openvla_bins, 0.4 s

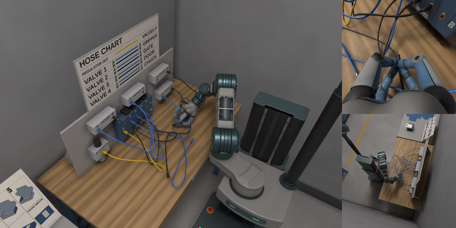R 35 50 1530, -64 72 26, 14 -22 96, 5, tips 0 -11 152, 7 0 150, 0 13 153, -13 0 153. Base. Camera 1146, 1 -73 -69

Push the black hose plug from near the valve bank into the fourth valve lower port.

129 121 122 124 124 133 15 128 119 134 142 128 137 128 143 138 114 128 138 128 128 128
